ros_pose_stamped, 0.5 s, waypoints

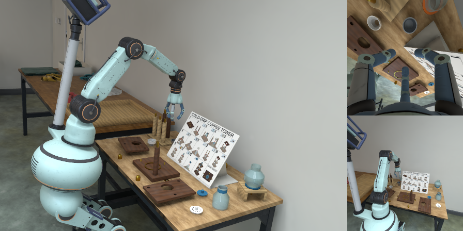R 508 53 224, 0 -1 -100, 31 -95 1, 47, tips 0 -31 147, 27 15 147, -27 16 147. Base. Camera -547 -1575 839, 52 80 -30, 85 -52 9
pose: {position: {x: 0.5083, y: 0.0530, z: 0.2237}, orientation: {x: 0.988, y: 0.155, z: 0.001, w: 0.003}}
gripper: {position: 0.0470}
thumb: {thumb_x: 0.0000, thumb_y: -0.0314, thumb_z: 0.1466}
index: {index_x: 0.0274, index_y: 0.0154, index_z: 0.1467}
middle: {middle_x: -0.0271, middle_y: 0.0162, middle_z: 0.1468}
base: {forward: 0.0000, left: 0.0000, turn_left: 0.000}

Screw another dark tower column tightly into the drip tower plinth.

pose: {position: {x: 0.5762, y: 0.1893, z: 0.2208}, orientation: {x: 0.898, y: 0.441, z: 0.002, w: 0.000}}
index: {index_x: 0.0275, index_y: 0.0154, index_z: 0.1466}
middle: {middle_x: -0.0273, middle_y: 0.0161, middle_z: 0.1468}
base: {forward: -0.0001, left: -0.0001, turn_left: 0.000}
